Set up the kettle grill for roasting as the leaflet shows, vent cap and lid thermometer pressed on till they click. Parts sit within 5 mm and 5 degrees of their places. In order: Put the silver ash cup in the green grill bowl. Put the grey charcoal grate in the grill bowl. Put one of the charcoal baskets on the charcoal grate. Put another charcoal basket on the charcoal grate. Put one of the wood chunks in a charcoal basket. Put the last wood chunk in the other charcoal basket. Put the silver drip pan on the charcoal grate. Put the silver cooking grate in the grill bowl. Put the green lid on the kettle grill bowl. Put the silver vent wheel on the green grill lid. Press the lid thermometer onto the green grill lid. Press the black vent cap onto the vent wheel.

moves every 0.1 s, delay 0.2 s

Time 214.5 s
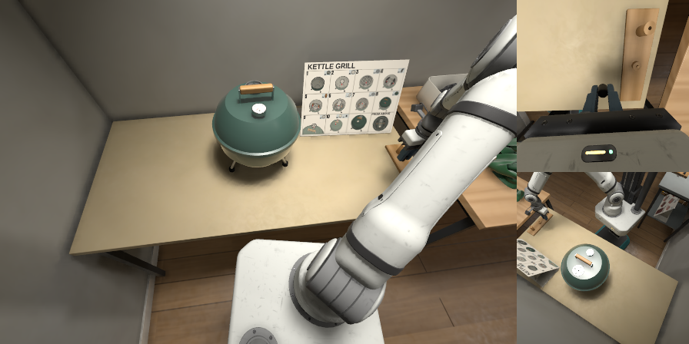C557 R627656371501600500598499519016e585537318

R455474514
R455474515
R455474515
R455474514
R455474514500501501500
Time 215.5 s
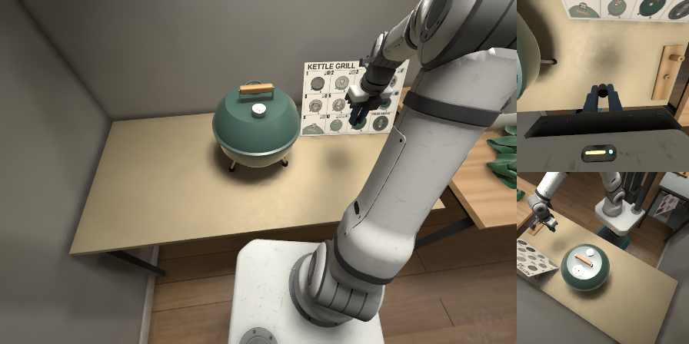C557 R578627387501600500599499516016e555522310

R456475514500501501500
R455475514
R455474514
R455474515
R455475515500501501500
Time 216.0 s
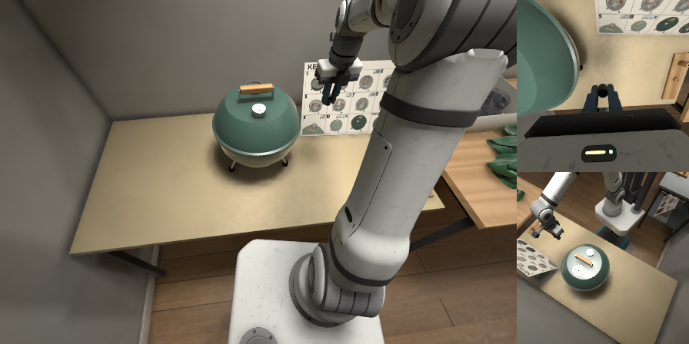C557 R553613394501600500599499516016e546520308

R454476514
R454477514500501500500
R453479515
R452482516
R451491516
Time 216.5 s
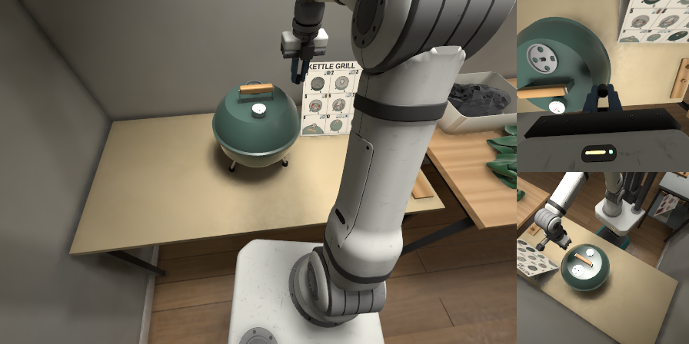C557 R528600402501600500599499514016e538522311

R451501515500501501500
R454515514
R461524512
R476525508
R489520504
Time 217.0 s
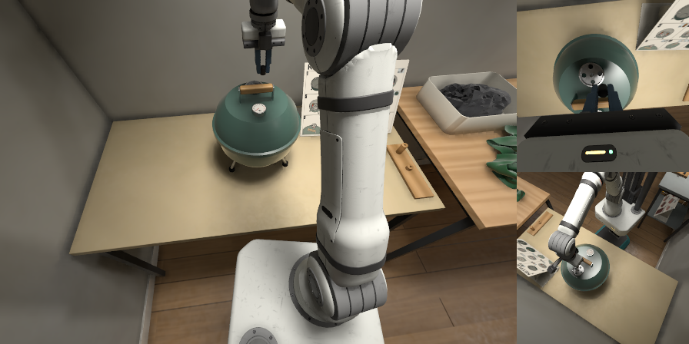C557 R503601410501600500599499513016e528528321

R497511501
hold
R501500499
hold
R500500500
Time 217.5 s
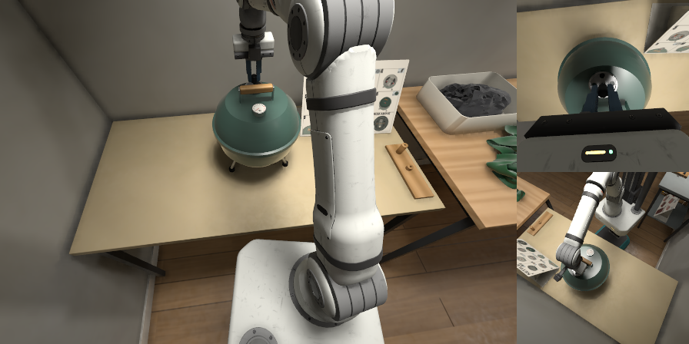C557 R498608412500600500599500513016e524531325

R500503499
R500506498
R500507499
R500507500
R500509500
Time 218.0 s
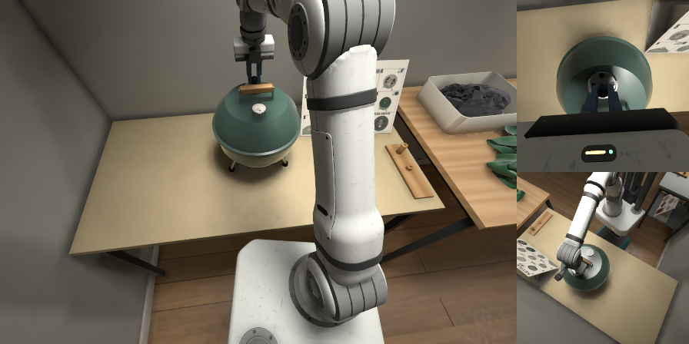C557 R498610411500600500599500513016e524531324

R500510499
R500511499
R500511500
R501511499
R501510499
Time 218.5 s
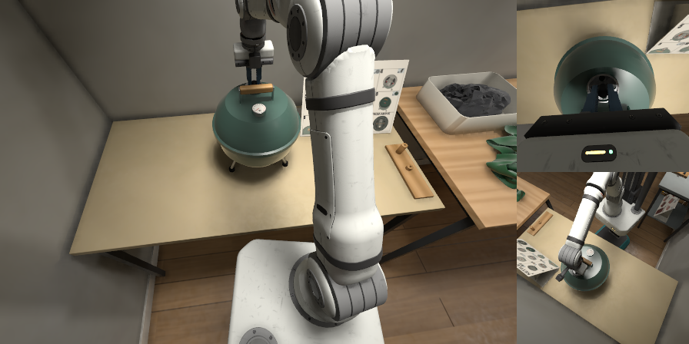C557 R498613412500600501599500513016e524532325

R501507499
R501503499
R501500499
R501498499
hold
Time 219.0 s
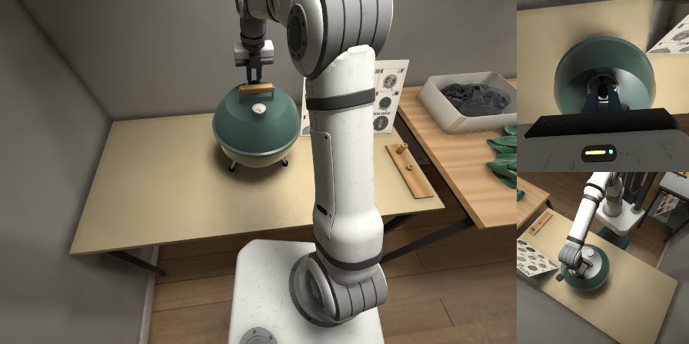C557 R498613411500600501599500513016e524531325

hold
R500498500499500500518
hold
hold
R500500499
hold
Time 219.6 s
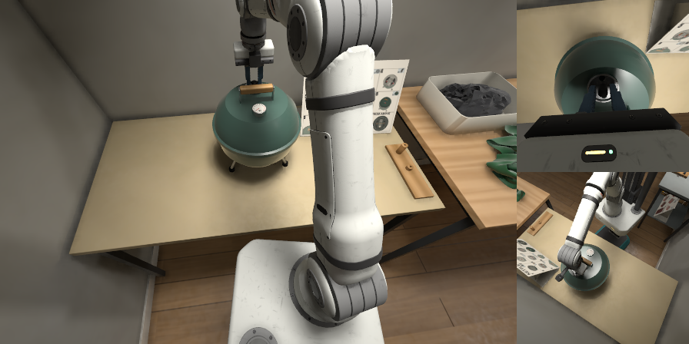C557 R498612411500600500599500513029e524532325

R500494500
R500484500
R500472499
R501462497
R503457491
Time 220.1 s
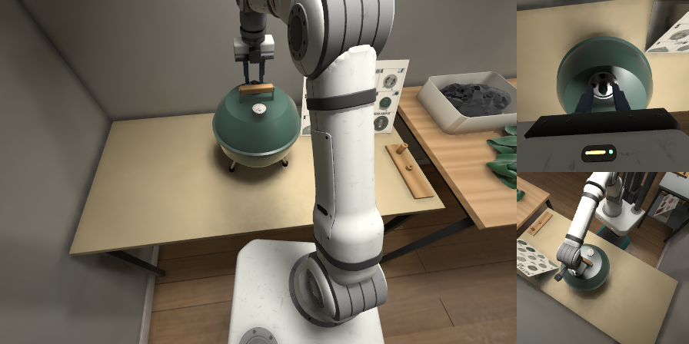C557 R498608411500600499599500513034e524531325

R506459482
R508464472
R510472464
R512478461
R512481462
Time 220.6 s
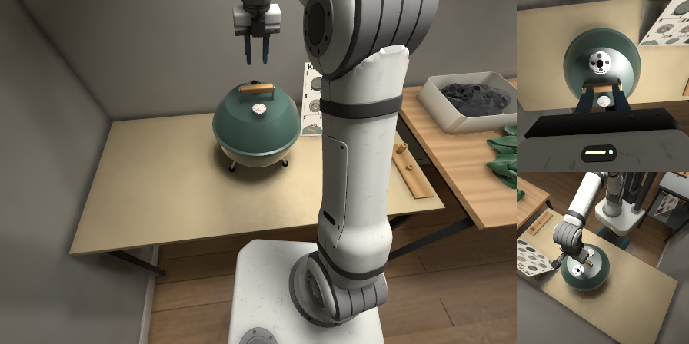C557 R501587402500600500599500513034e527525315

R510485468
R506490478
R503494488
hold
hold
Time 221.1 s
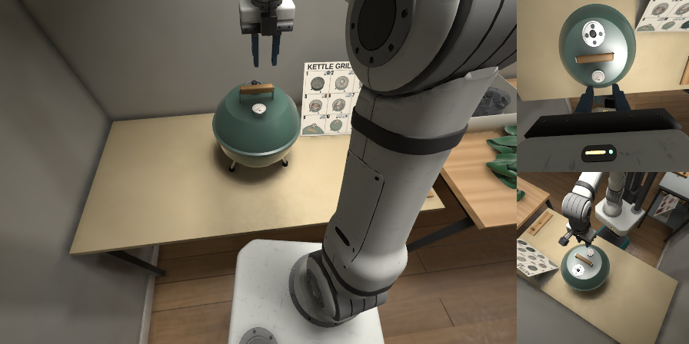C557 R506579386500600500599500513034e533517298

hold
hold
hold
hold
hold
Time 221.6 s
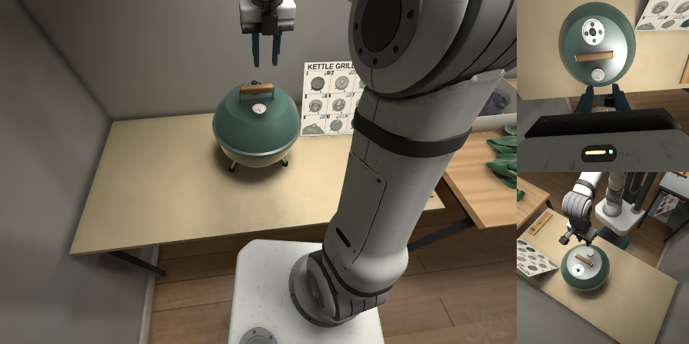C557 R506579385500600500599500513034e533516296

hold
hold
hold
hold
hold
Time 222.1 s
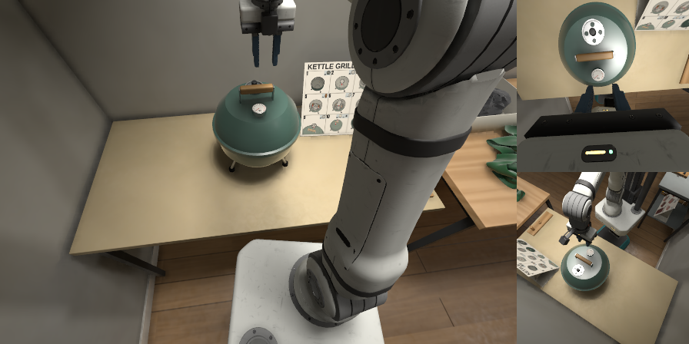C557 R506579385500600499599500513034e533516296

done
